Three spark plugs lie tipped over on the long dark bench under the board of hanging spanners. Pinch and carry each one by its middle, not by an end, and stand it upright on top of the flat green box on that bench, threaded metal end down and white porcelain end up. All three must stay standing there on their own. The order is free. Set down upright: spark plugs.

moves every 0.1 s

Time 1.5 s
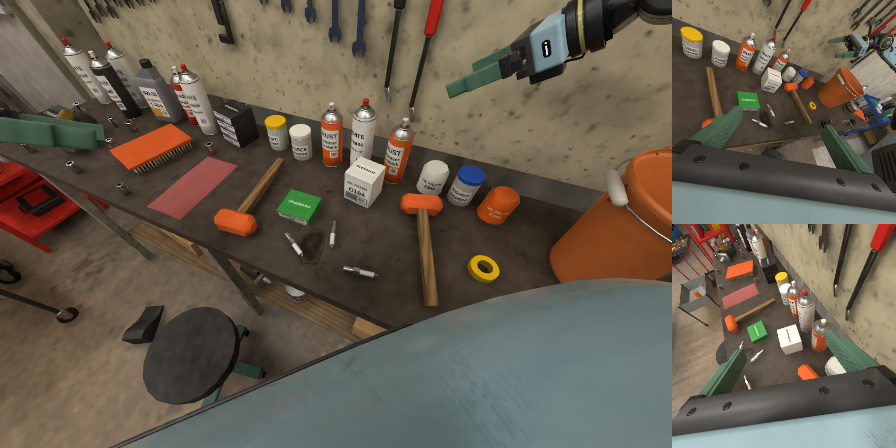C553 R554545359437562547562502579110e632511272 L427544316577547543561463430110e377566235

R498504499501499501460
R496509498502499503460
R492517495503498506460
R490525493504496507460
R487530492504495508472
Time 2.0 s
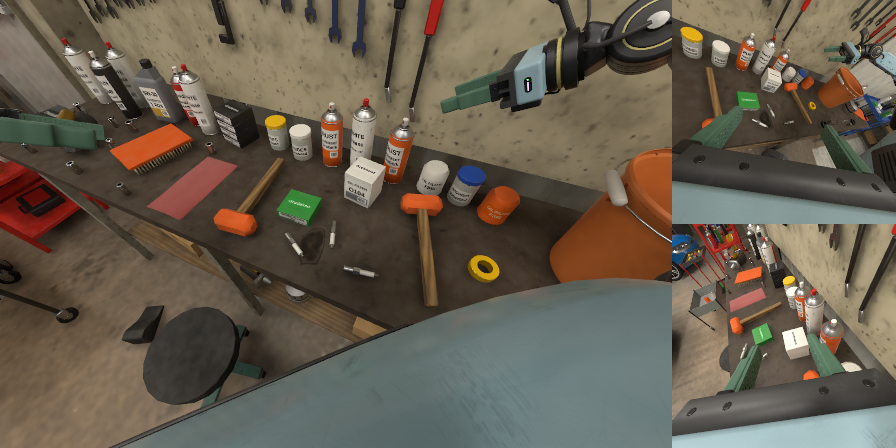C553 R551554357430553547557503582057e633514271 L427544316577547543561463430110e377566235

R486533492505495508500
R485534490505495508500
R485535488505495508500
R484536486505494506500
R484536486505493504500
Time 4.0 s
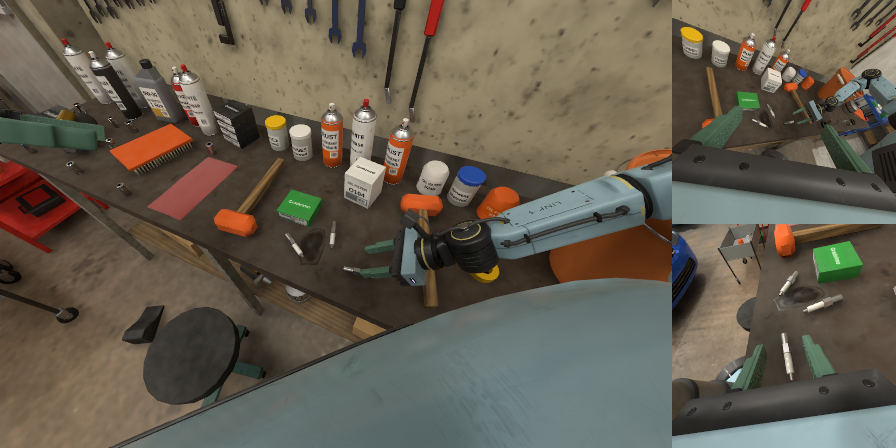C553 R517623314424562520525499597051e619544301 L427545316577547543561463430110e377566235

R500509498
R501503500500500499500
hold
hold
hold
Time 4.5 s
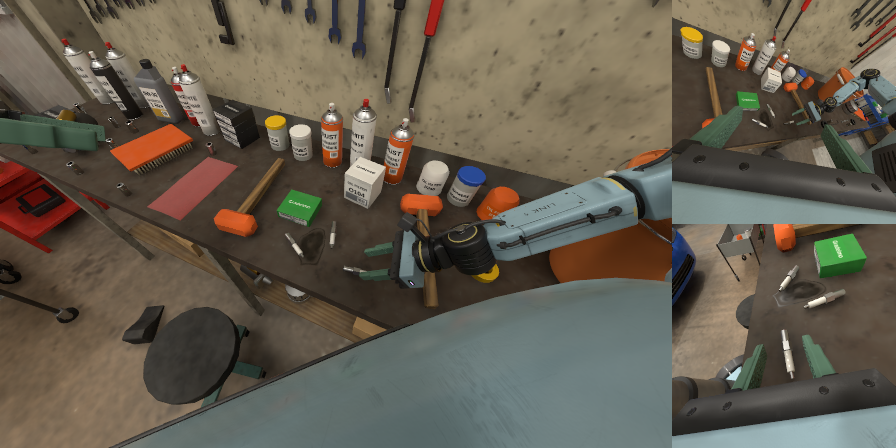C553 R517625314425563520525500597051e618545302 L427545316577547543561463430110e377566235

R496506501500500500485
R491512502
R489515503
R491516503
R493515502
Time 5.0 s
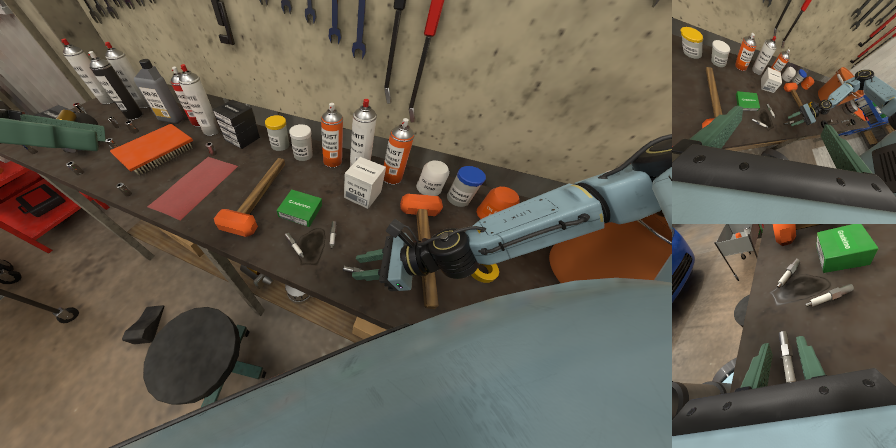C553 R512632315425563519525500597036e613551305 L427545316577547543561463430110e377566235

R495512501
R497508501
R499504501500500500464
hold
R500501500
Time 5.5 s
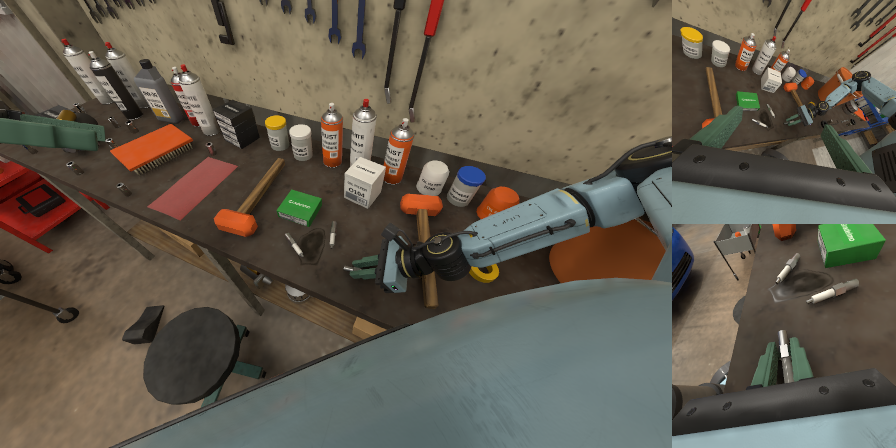C553 R511635316425563520525500597018e611554306 L427545316577547543561463430110e377566235

hold
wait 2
R500496500
R500491500499500500500
R499483501496504501500
R497477504492508503500
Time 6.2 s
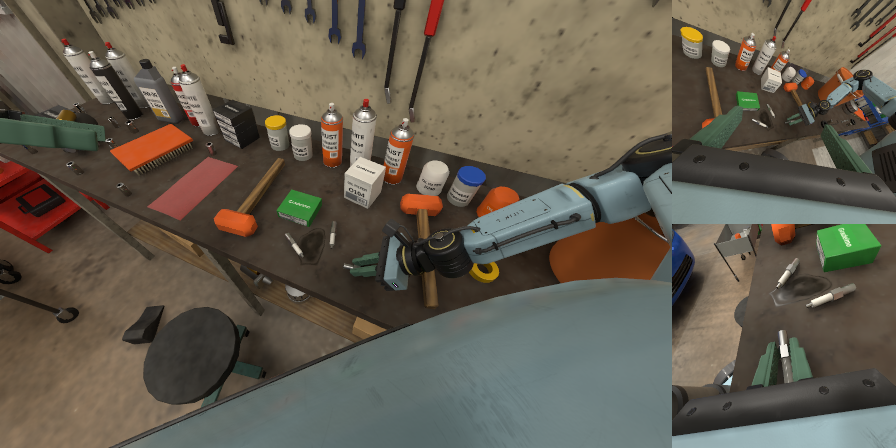C553 R511631316425563520527502596018e612551307 L427545316577547543561463430110e377566235

R493475509486515505500
R489477514480522507500
R486480518477525508500
R485485520476526509500
R484488522475527509500
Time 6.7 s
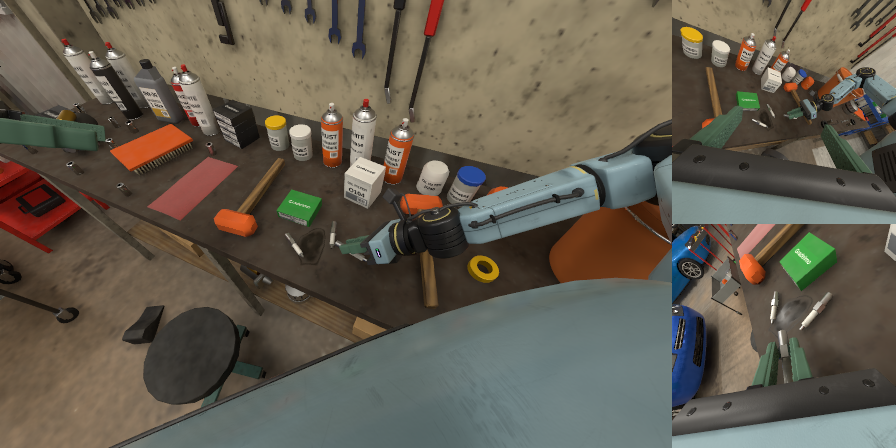C553 R505619324426561526559541570018e611549308 L427545316577547543561463430110e377566235

R483491523476527509500
R483493523476526508500
R483495523475526508500
R483496524475526509500
R482498524475527509500
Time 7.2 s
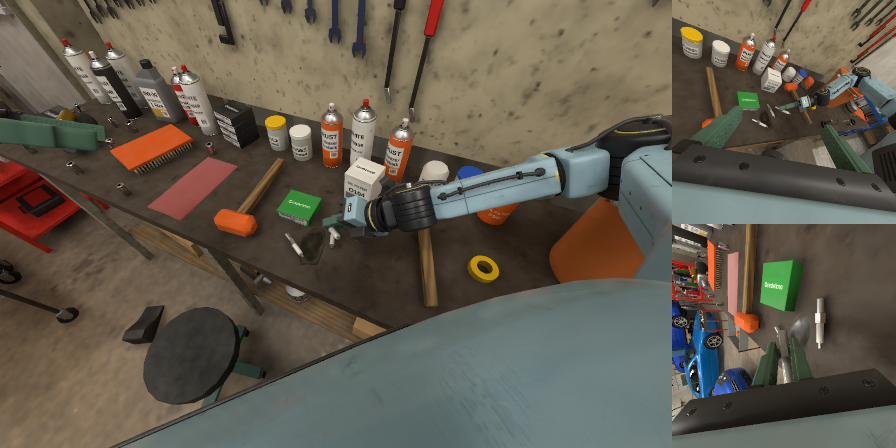C553 R495616337430564533569572507018e603552314 L427545316577547543561463430110e377566235

R483498523476527508500
R483498523476527508500
R483499523476526509500e480506510
R482500522476526509500e478506510
R482500523475527509500
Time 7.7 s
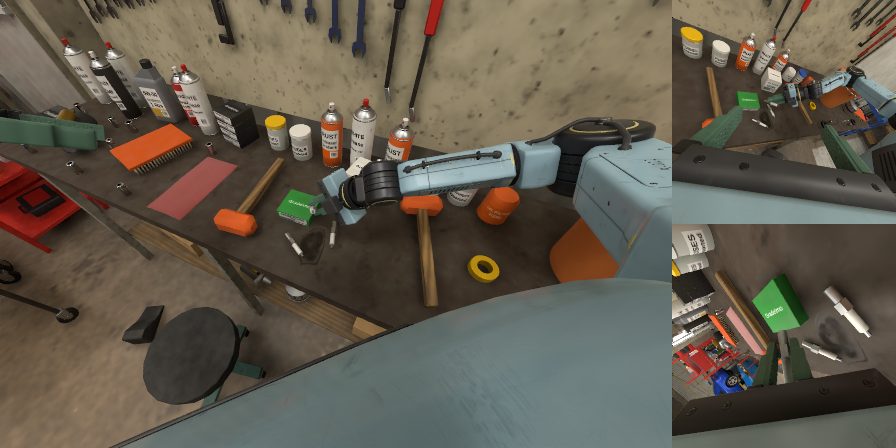C553 R485615350437569535543569442018e591556319 L427545316577547543561463430110e377566235

R482501522475527508500
R482502521476526508500
R481502521476526509500
R481504521475527509500
R481506520476526508500
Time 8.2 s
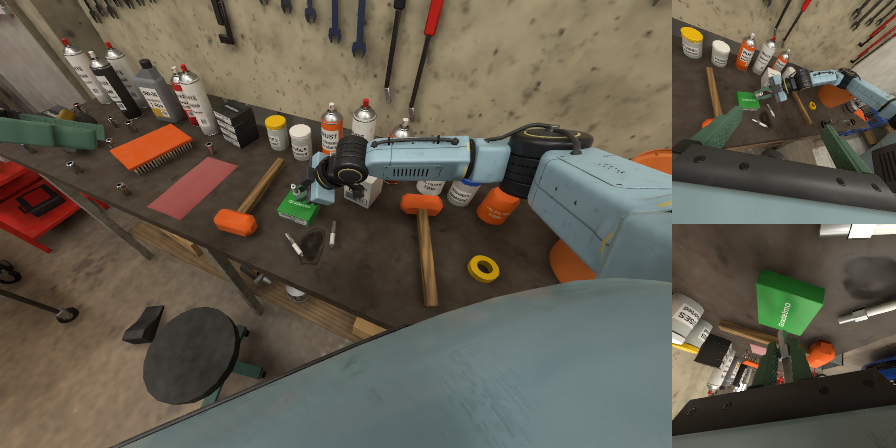C553 R475616362442575531493533406018e578562323 L427545316577547543561463430110e377566235

R483508516478524508500
R485509512481520507500
R490508507487514505500
R495506503493509503500
R498503501497504501500
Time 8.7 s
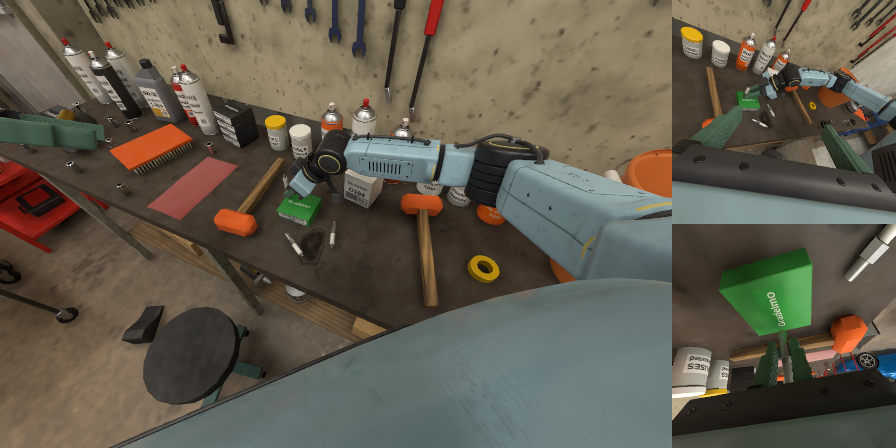C553 R468621367442578526460501408018e568567323 L427545316577547543561463430110e377566235

R500501501499501500500
hold
R500500500
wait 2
R500501500
R500503500
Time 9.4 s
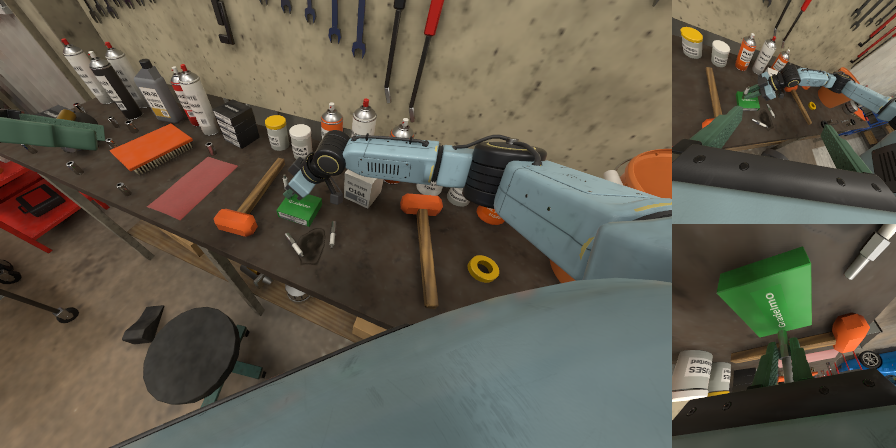C553 R468621367443578526459500409018e567567323 L427545316577547543561463430110e377566235

R500505500
R500505500
R500505499
R500504499
R500503500
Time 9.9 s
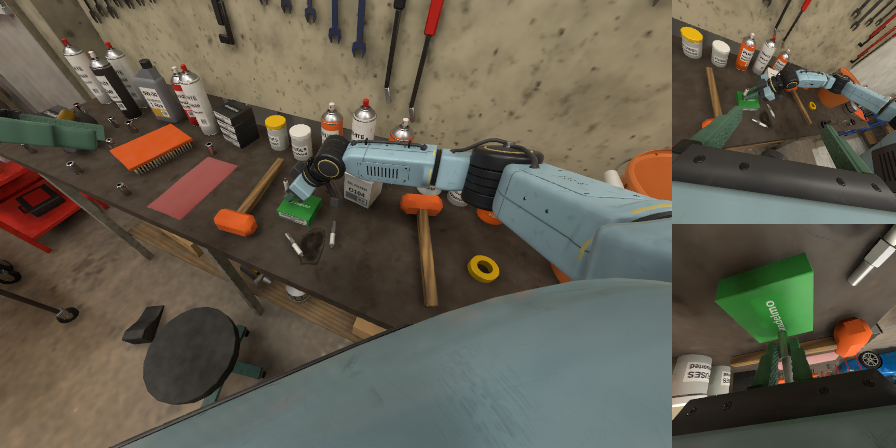C553 R468624367443578526459500409018e567568322 L427545316577547543561463430110e377566235

R500500500
hold
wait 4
R500500500500500500516
hold
hold
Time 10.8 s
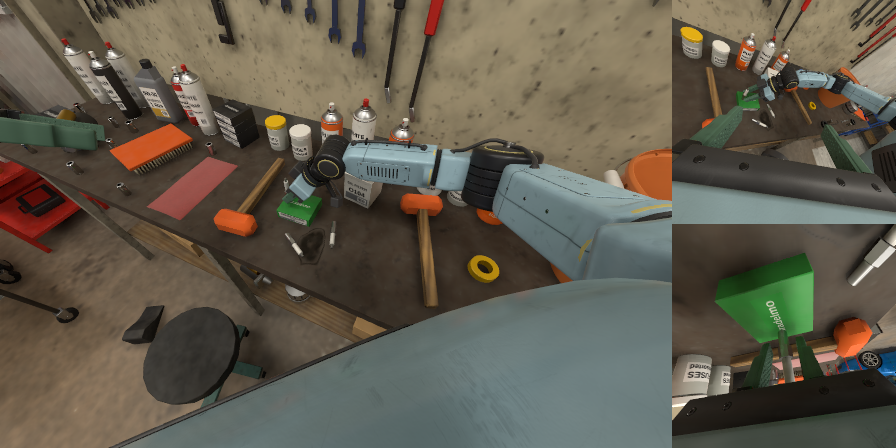C553 R468624367443578526459500409034e567568322 L427545316577547543561463430110e377566235

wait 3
R502498500
R504497498
R509494496503497498500
R513492494506492494500
R514491492512486490500
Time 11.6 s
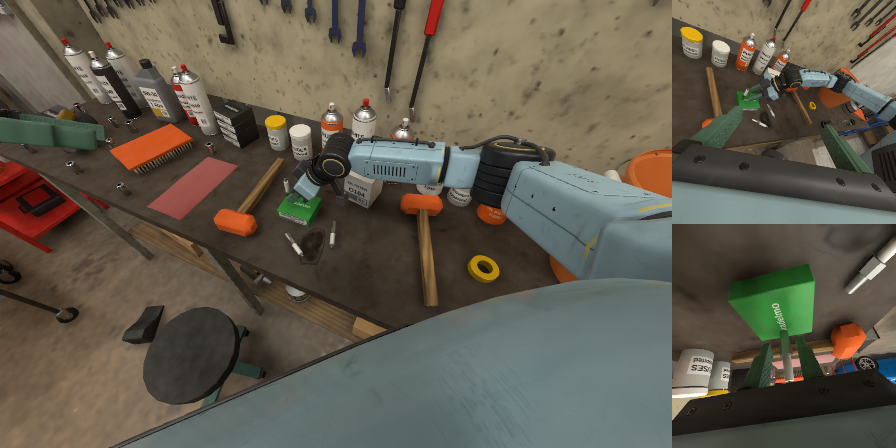C553 R472621366444579526464506407034e571566322 L427545316577547543561463430110e377566235

R514492491516481487500
R513494488519478485500
R511495486520476484517
R508496484520476483500
R506497484520476483500
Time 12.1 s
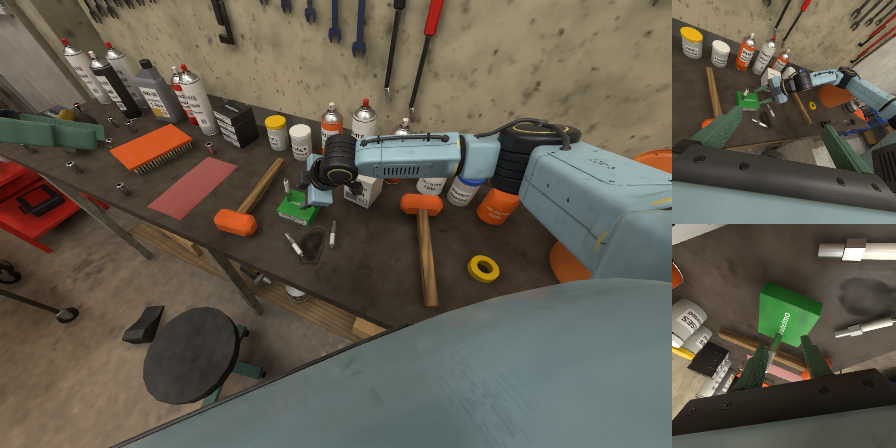C553 R478618359455582535511544411051e575559324 L427545316577547543561463430110e377566235

R504499483520476484500
R502500483520476484500
R500501483520477483500e491491505
R498502483520477483500
R497502483520476484500
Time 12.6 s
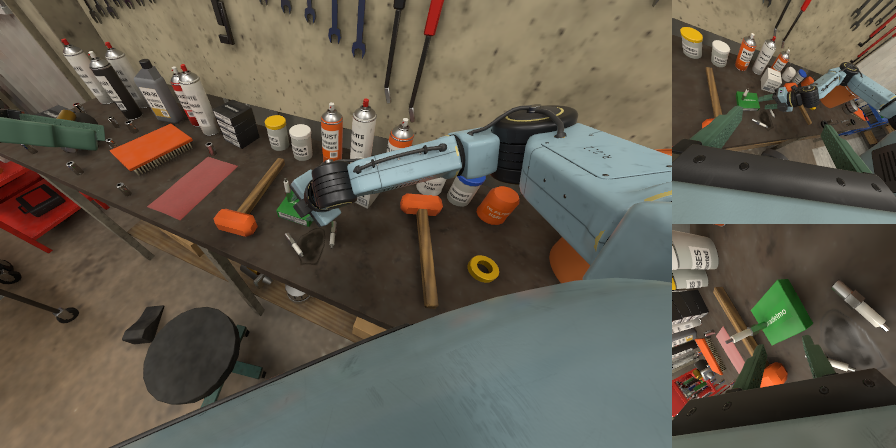C553 R479618349462579548562560449051e572555326 L427545316577547543561463430110e377566235

R496503483520476484500
R497503484520477484500
R496503483520477484500
R495504483520476483500
R495505483520476483500e481493504
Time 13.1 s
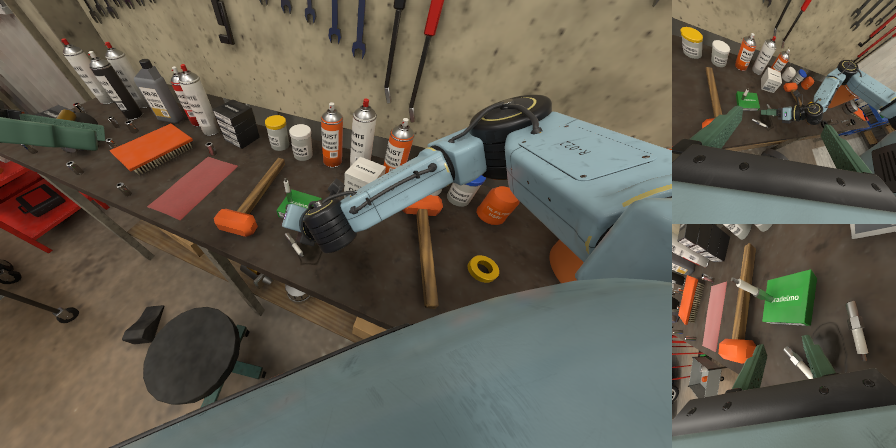C553 R477620340461570560589544507051e564554328 L427545316577547543561463430110e377566235

R496506484520476484500
R496508485519477484500
R496509489518479486500
R497510492515482488500
R499508496511488491500
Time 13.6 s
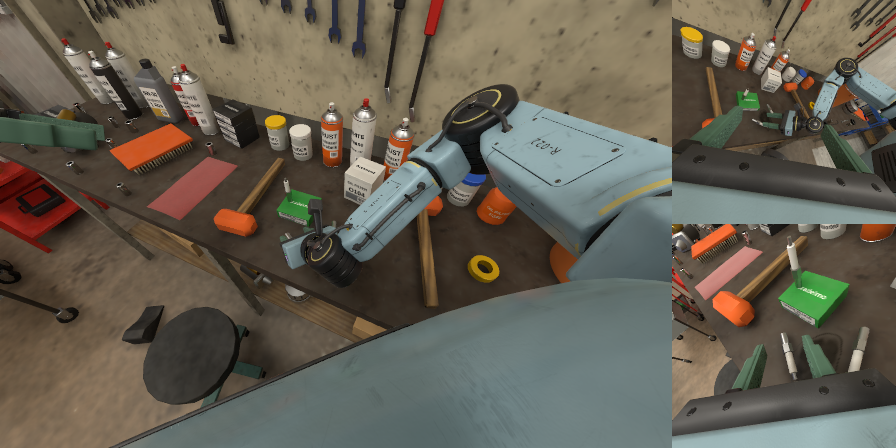C553 R475624333453559565584508554051e555552329 L427544316577547543561463430110e377566235

R500505499506493495500e498503499
R500503500503496497500e504507498
hold
hold
hold
hold
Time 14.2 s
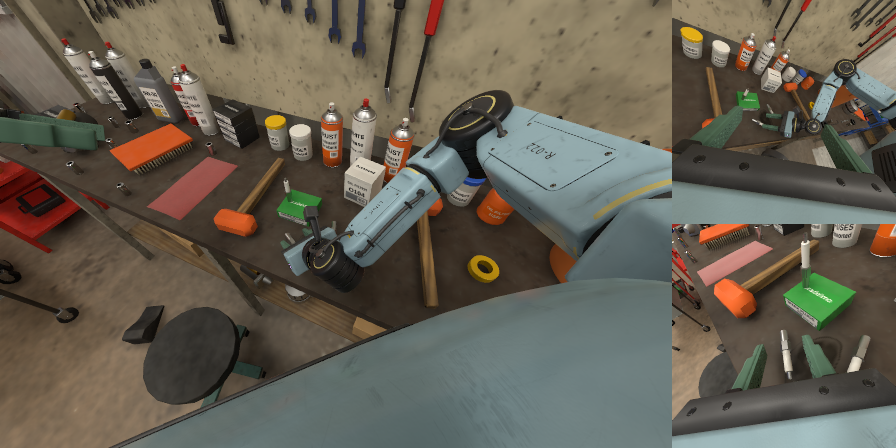C553 R475626332452558566580499560051e555553328 L427544316577547543561463430110e377566235

R497505504500501501486
R493510507
R492514508
R493516508
R495514506
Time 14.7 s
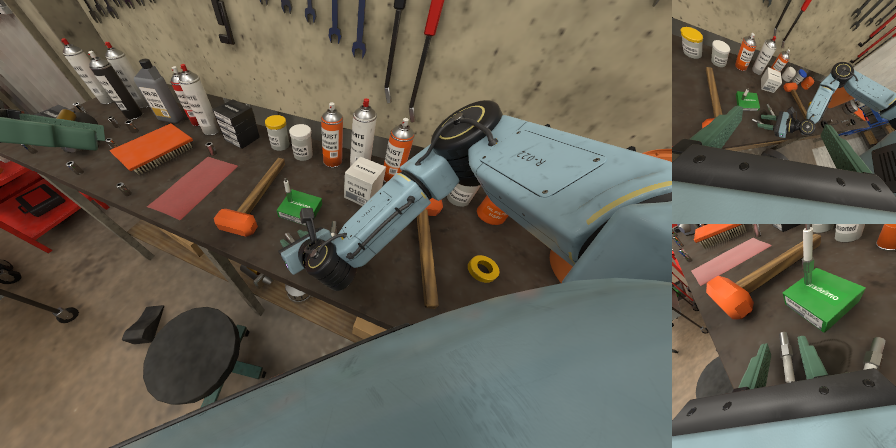C553 R472631336452557566581500559037e553557327 L427545316577547543561463430110e377566235

R497511504
R499508503
R499504501499500500464
hold
hold
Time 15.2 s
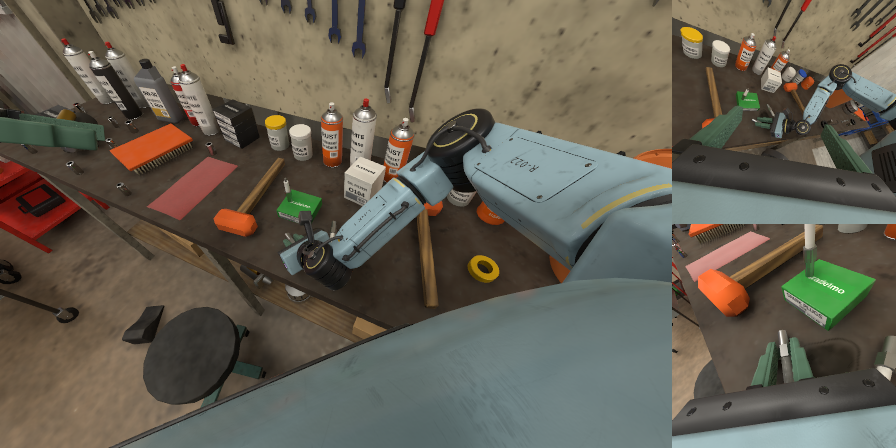C553 R470635337452558566581501559018e552559326 L427544316577547543561463430110e377566235

hold
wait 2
R500497501
R500494501500501500500
R500489500497504502500
R501485500493508504500
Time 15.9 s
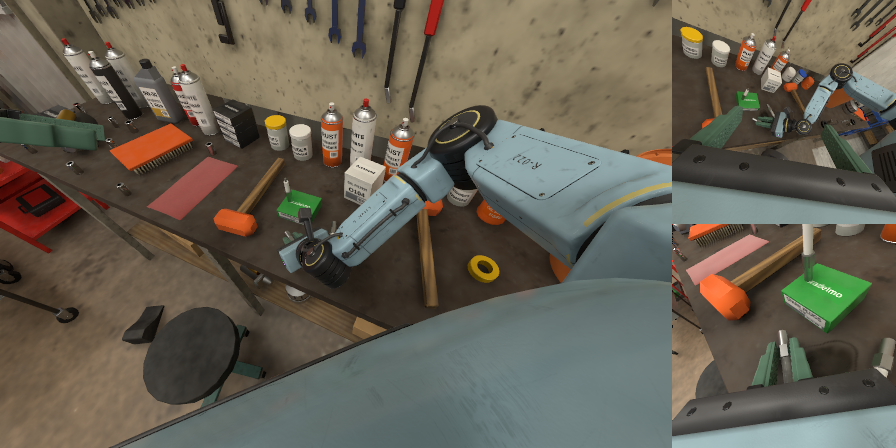C553 R470632337453559566582503557018e552558327 L427545316577547543561463430110e377566235

R502483501487514508500
R503483501482520511500
R504484503479523513500
R505484504478525514500
R507486506477525514500
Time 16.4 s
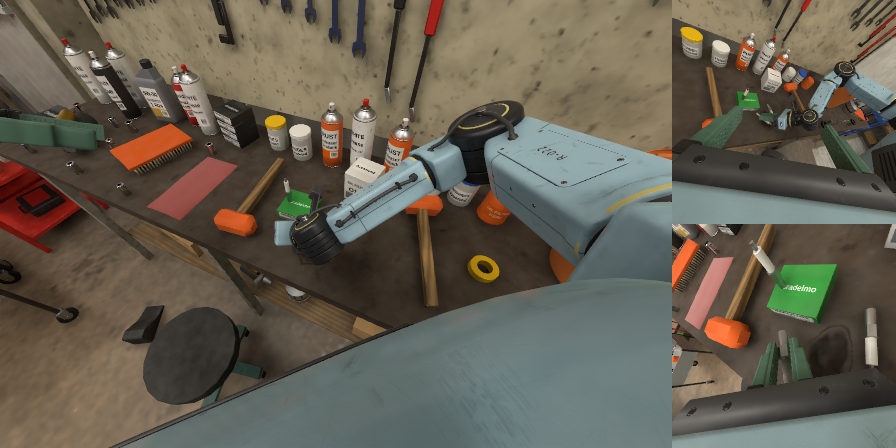C553 R472623339463571559592534517018e559556328 L427545316577547543561463430110e377566235

R507487507477524514500
R508489509478524514500
R509491511478525514500
R509494512477525514500
R509495513477524514500
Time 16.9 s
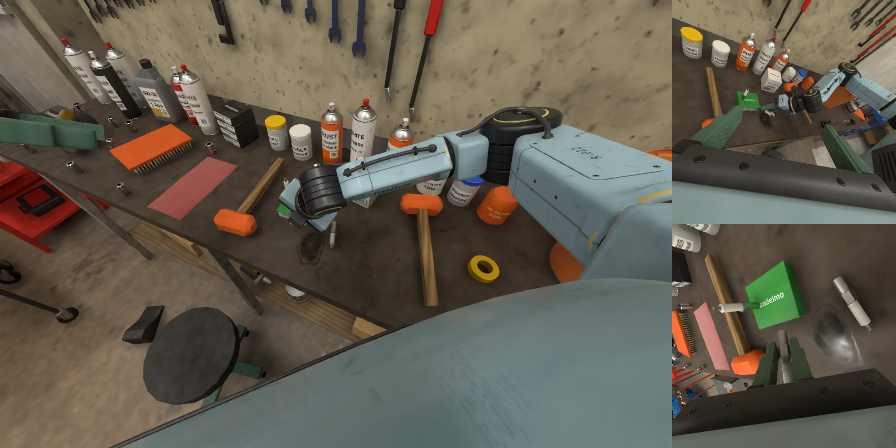C553 R477617344465584541573552455018e569556326 L427545316577547543561463430110e377566235

R509497513478524514500
R509498513478524513500
R508499514478524513500
R507500515478525514500e513504495
R504504515478525514500e510505495
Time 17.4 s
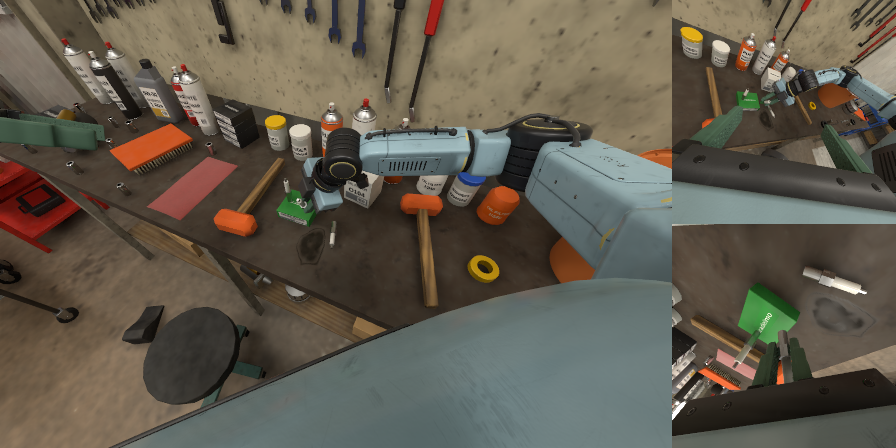C553 R482617351457588521528535411018e578559324 L427545316577547543561463430110e377566235

R500506514478524514500
R496508510480522513500
R494509505483519511500
R494507502488513507500
R495504501493507504500
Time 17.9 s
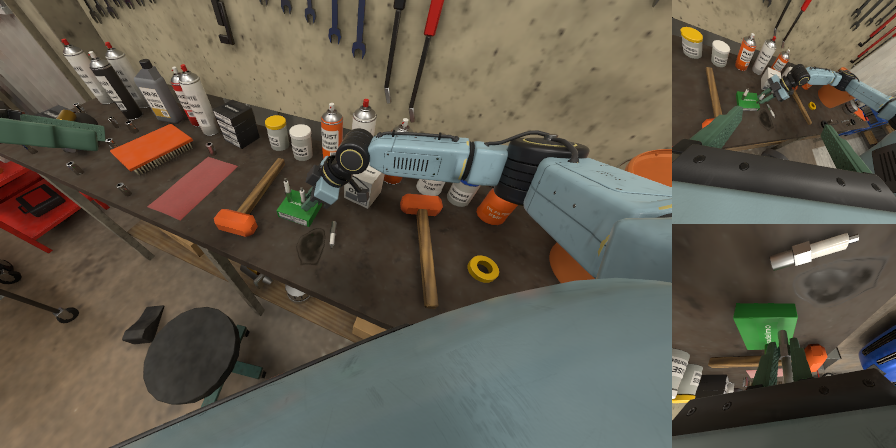C553 R480621356444582510487503401018e579564321 L427545316577547543561463430110e377566235

R497502500497503502500
hold
hold
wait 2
R500501500
R500503500
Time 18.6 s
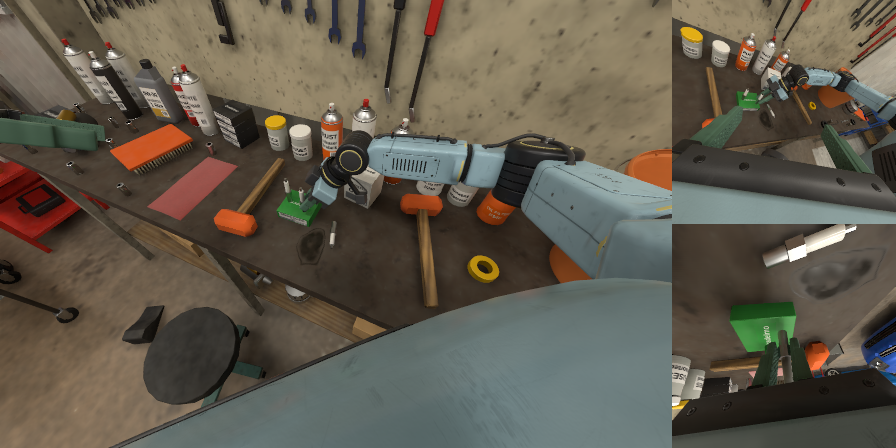C553 R479621356443582509484500401018e578565321 L427545316577547543561463430110e377566235

R500505500
R500505500500501500500
R500504499
R500503499
R500503500
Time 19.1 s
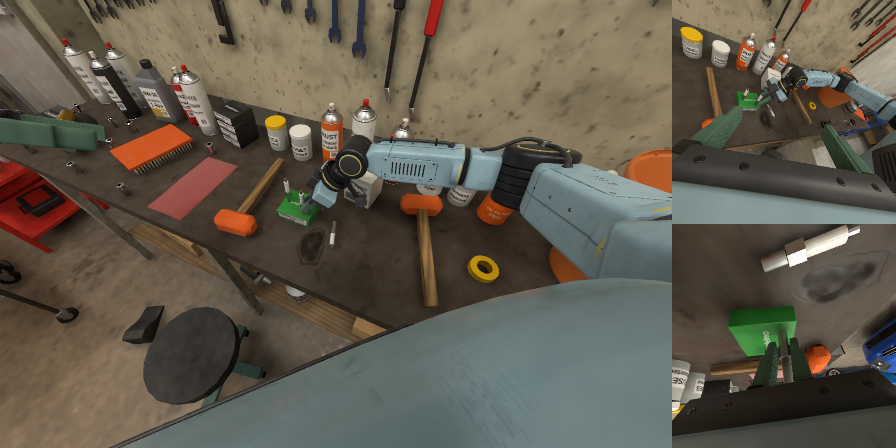C553 R479624356443581510484500401018e578566320 L427545316577547543561463430110e377566235

R501504500
R501504500
R500500500
hold
hold
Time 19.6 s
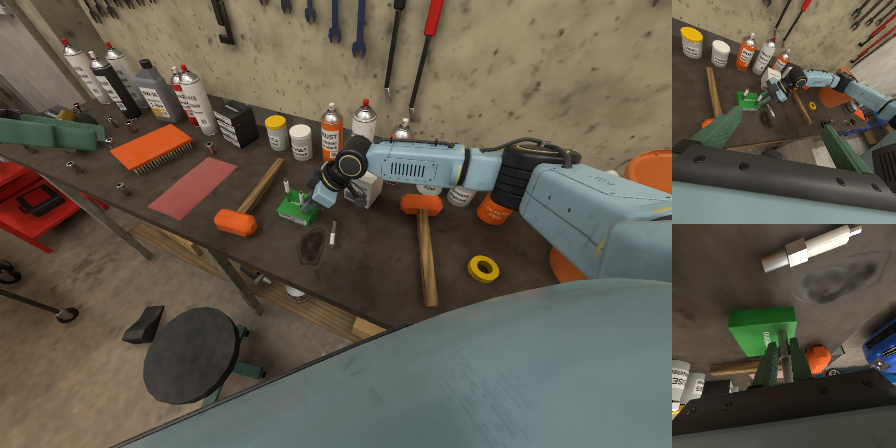C553 R479624356443581510484500401018e578566320 L427545316577547543561463430110e377566235

hold
hold
hold
R501500500500500500516
hold
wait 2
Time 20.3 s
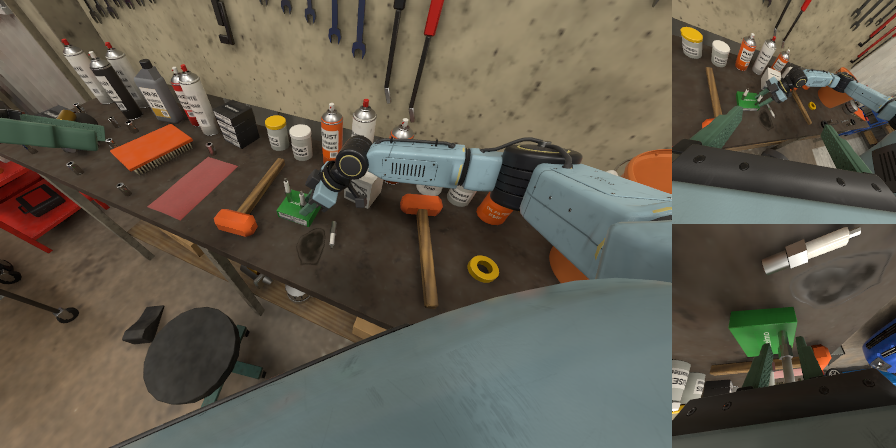C553 R479624356443581510484500401034e578566320 L427545316577547543561463430110e377566235

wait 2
R502499500
R505497499500499500500
R510494498503496497500
R514492498506493493500
R518492497511487486500
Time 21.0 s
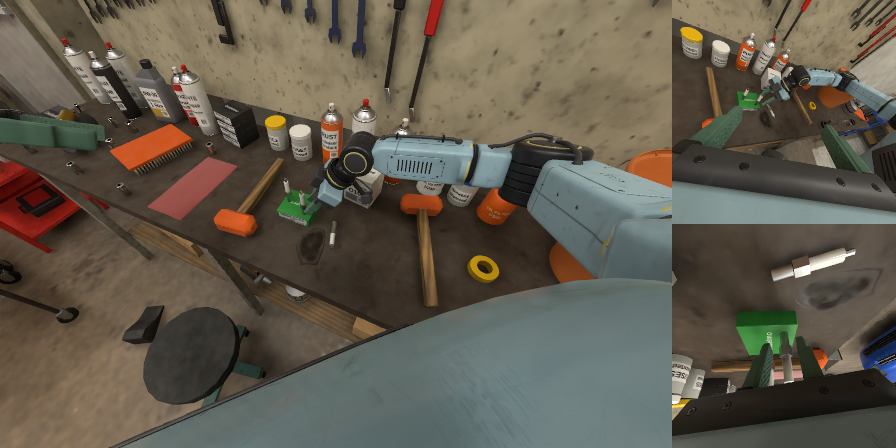C553 R483622355447584510489506401034e581564321 L427545316577547543561463430110e377566235

R519493496515481480500
R519494495518478477500
R519496493519477476517
R517498490519477476500
R514500488519477476500
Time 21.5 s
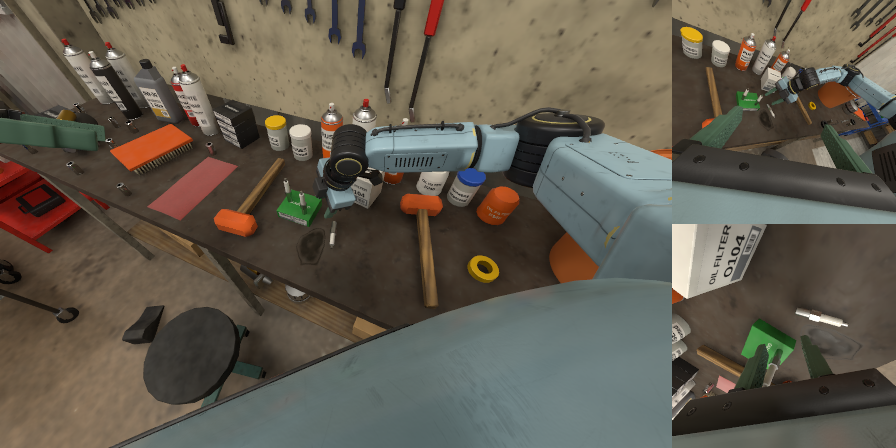C553 R494619352478594526537533413051e579556324 L427545316577547543561463430110e377566235

R510502487519477476500e482492507
R507504487519478476500e477494507
R505505486519477475500e473495507
R503505487518477476500e471499505
R502506488519477476500e470502503
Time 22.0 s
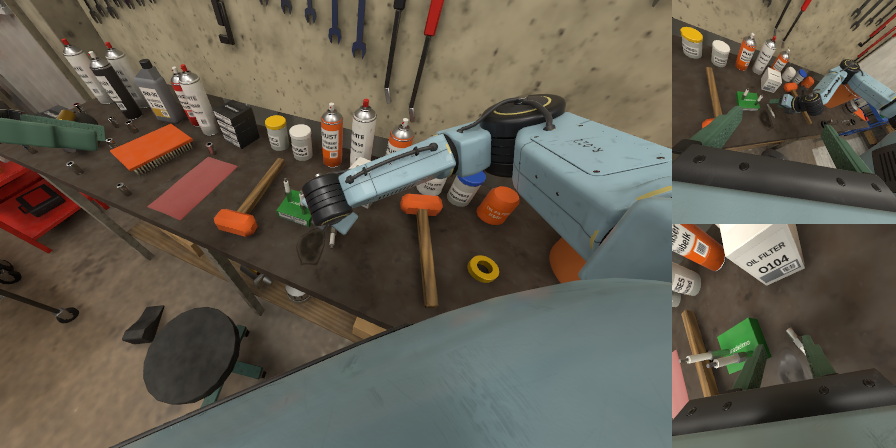C553 R498621344502583556583529453051e567553328 L427545316577547543561463430110e377566235

R502507489519478476500
R501507491517480479500
R500508494514483482500
R500507497510488487500
R500505499506493492500
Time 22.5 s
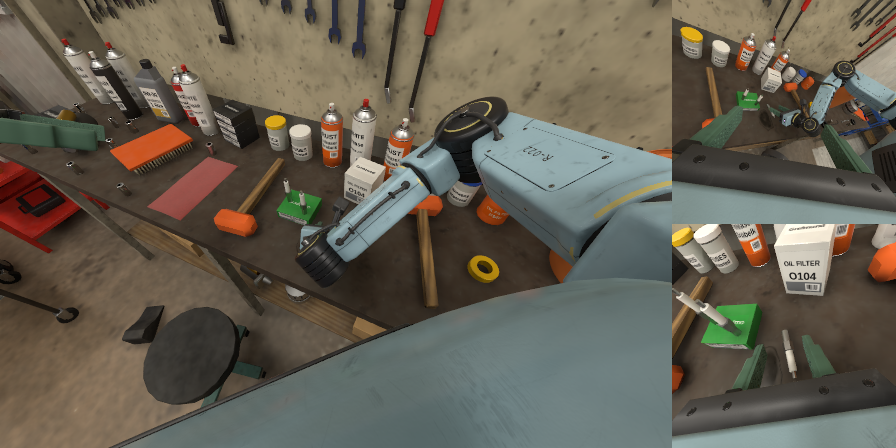C553 R498625340506561579600503491051e553555328 L427545316577547543561463430110e377566235

R500502500503497496500
hold
hold
hold
hold
R500506504499500500486
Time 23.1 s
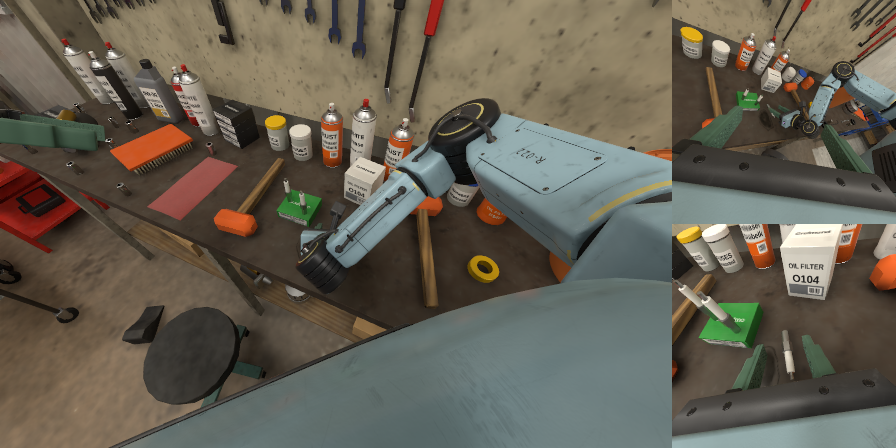C553 R498625340506559581600500493051e551556327 L427545316577547543561463430110e377566235

R501511509
R501515511
R501515510
R501514508
R500512505
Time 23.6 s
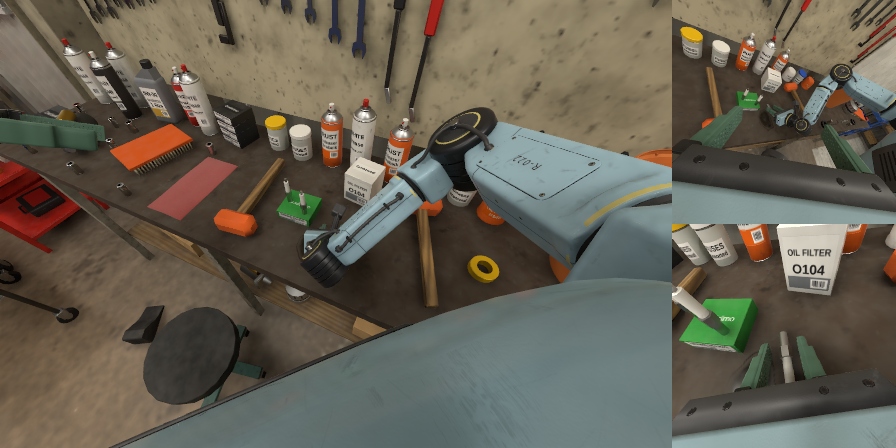C553 R499633346506559580600499493037e552558327 L427545316577547543561463430110e377566235

R500507503
R500504501500501501464
hold
R500500500500500500500
hold
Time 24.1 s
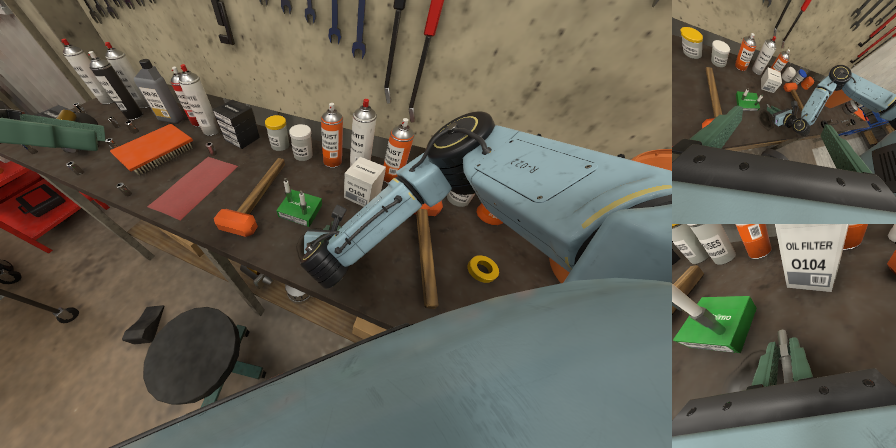C553 R499635346506559580600500493018e552560326 L427545316577547543561463430110e377566235

hold
hold
R500497500
R500493500
R500487500498503503500
R500483500496507508500e508489504
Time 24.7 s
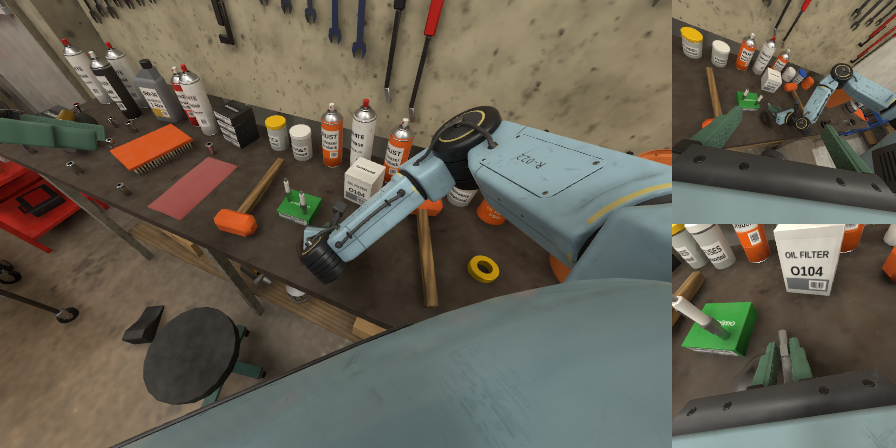C553 R499631346506561579599503489018e553558327 L427545316577547543561463430110e377566235

R500482500492514514500
R499482501488519519500
R498482503486522523500
R498484505486523524500
R496486509486523524500
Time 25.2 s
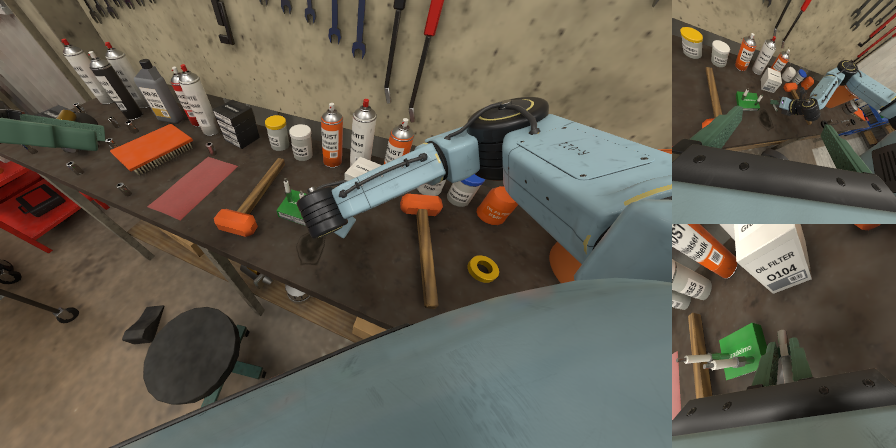C553 R498621348505580559580533449018e564554328 L427545316577547543561463430110e377566235

R495488512486523524500
R494490514486522524500
R493492516486523524500
R492496517486523523500e515502496
R491497518486523524500e514503496
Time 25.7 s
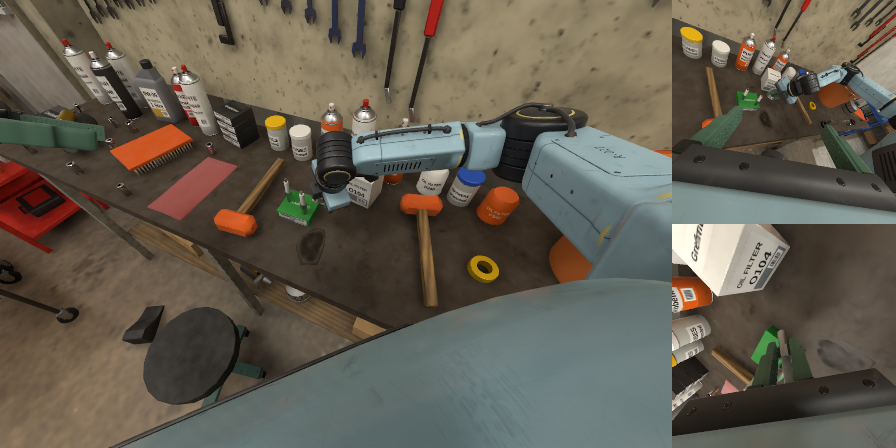C553 R494617355488591539536540416018e574555326 L427545316577547543561463430110e377566235

R490499518486522524500
R490500518486523524500
R488503517486523524500
R486506515487522524500
R487508512488520522500
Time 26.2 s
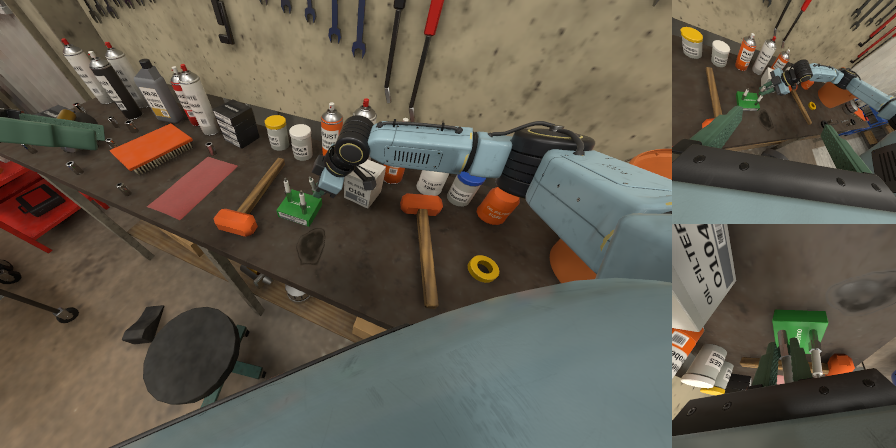C553 R487618366457587525476515404018e579561322 L427544316577547543561463430110e377566235

R488508508490518519500
R491506504493512513500
R495504502496507508500
R498502500498503503500
R499501500
